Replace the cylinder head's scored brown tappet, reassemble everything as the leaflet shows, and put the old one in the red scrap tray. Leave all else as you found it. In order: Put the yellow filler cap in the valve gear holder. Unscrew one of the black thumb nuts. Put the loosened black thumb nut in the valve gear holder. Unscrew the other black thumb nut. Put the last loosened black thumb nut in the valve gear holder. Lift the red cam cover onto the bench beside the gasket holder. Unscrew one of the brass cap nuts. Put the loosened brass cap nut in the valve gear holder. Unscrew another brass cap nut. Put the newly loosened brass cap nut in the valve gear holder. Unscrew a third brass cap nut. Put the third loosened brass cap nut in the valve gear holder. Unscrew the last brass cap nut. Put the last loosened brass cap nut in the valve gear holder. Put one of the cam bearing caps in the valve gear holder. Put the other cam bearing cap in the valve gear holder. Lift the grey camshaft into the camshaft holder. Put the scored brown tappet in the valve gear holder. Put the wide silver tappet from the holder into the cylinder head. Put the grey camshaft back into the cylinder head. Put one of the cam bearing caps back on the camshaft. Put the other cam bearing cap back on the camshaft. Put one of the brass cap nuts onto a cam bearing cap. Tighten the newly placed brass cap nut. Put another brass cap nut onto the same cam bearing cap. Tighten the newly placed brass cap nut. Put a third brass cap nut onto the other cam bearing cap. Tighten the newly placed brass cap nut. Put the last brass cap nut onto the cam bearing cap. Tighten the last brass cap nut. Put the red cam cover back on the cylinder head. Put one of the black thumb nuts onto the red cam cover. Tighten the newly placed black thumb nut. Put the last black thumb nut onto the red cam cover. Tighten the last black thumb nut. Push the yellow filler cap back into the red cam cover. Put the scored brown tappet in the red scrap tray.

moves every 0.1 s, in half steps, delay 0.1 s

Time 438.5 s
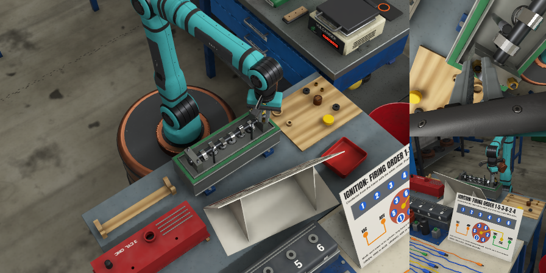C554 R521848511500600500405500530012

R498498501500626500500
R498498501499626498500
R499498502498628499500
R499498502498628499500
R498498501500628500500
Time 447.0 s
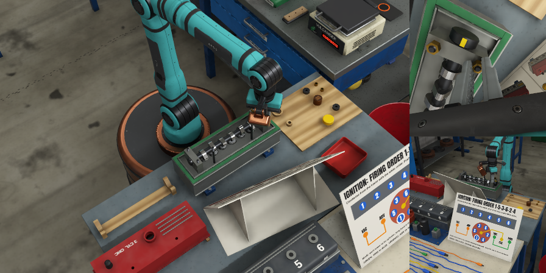C554 R521848511500600500593500462012

R498498501500626500500
R498498501500626500500
R499498502500628500500
R499498502500628500500
R499498502500620500500
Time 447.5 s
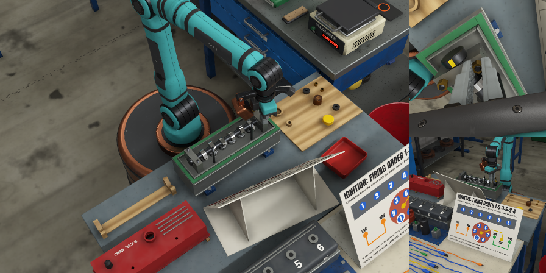C554 R521848511500600500507500400012

R498498502500582500500
hold
R499498502500510500500
hold
hold
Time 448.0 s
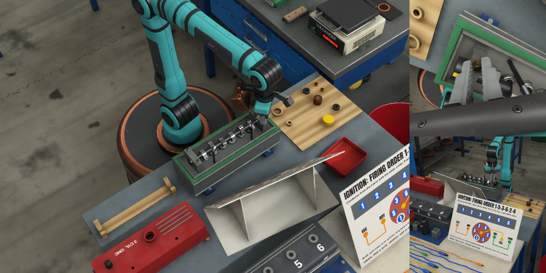C554 R521848511500600500472500404012

R499498502500500500515
R499498502500500500511
hold
hold
R498498501500492500500
R498498501500456500500
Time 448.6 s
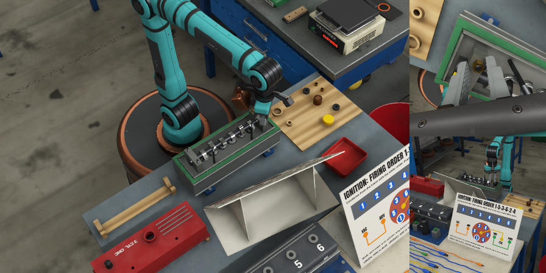C554 R521848511500600500472500404023

R498498501500414500500
R498498502500384500500
R498498502500374500500
R500498502500372500500
R499498502500374500500
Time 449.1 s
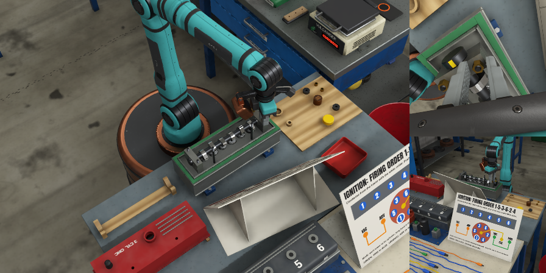C554 R521848511500600500534500406023

R499498502500374500500
R499498501500374500500
R498498501500372500500
R498498501499372498500
R498498500500372498500
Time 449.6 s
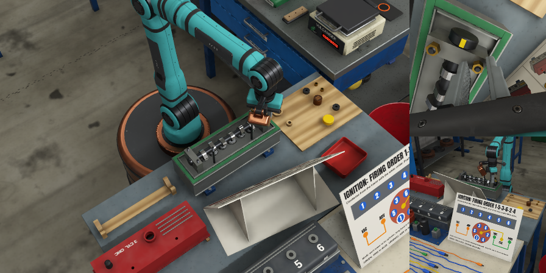C554 R522848511500600500598500479023

R498496502500374500500
R498498502500374500500
R499498502500374500500
R499498502498374499500
R499498501499374499500
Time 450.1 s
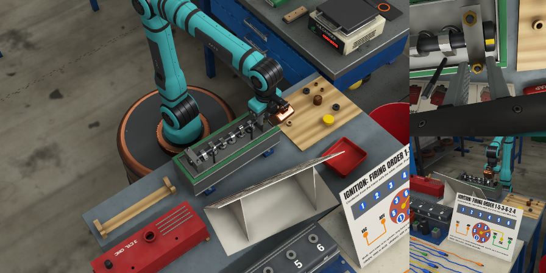C554 R521848511500600500563500578023

R498498501500372500500
R498498501500372500500
R498498500500372500500
R498498502500374500500
R500498502502374500500
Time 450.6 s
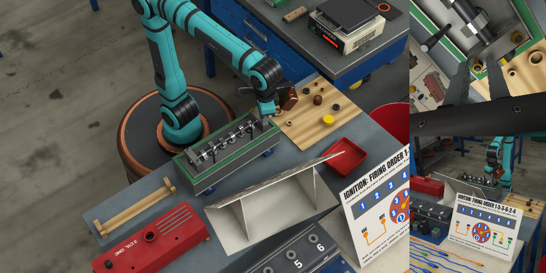C554 R521848511500600499467501594023

R499498502502374501500
R499498502500374500500
R499498501500374500500
R498496501500374500500
R498498501500380500500
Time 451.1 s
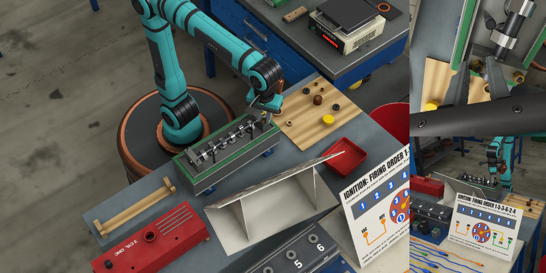C554 R521848511500600500406500533023

R498498500500418500500
R498498502500460500500
hold
R500498502500498500477
hold
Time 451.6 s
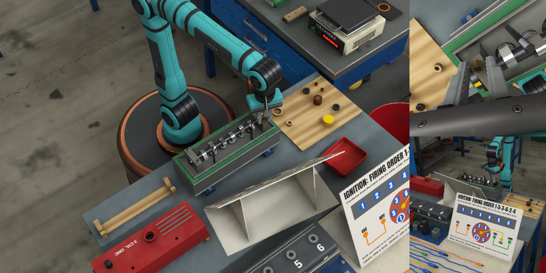C554 R521848511500600500403500477023

hold
hold
R500498502500508500500
R500498502500546500500
R500498502500590500500
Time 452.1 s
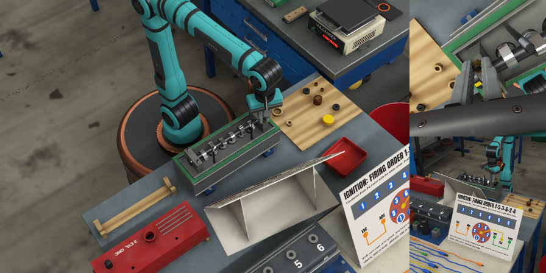C554 R521848511500600500401500485012

R498498502500618500500
R498498502500626500500
R498498500500628500500
R498498501500630500500
R498498501500630500500
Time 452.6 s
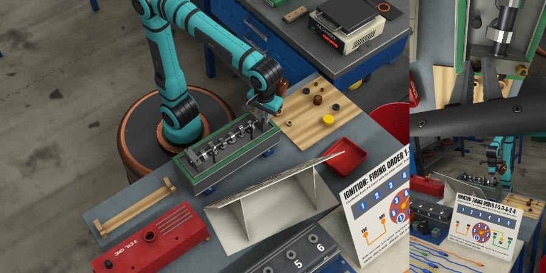C554 R522848511500600500425500566012

R499498501500630500500
R499498502500628500500
R497498501500628500500
R498498502500628500500
R498498502500630500500
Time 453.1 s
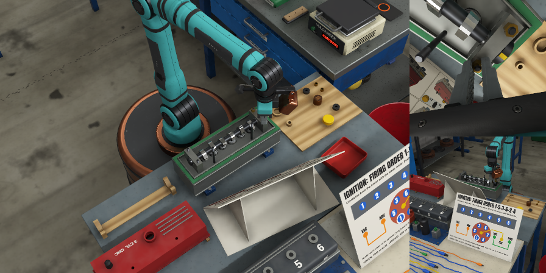C554 R522848511500600500518500598012

R499498502500630500500
R499498503500628500500
R498498501500628500500
R499498502500628500500
R499498502500630500500
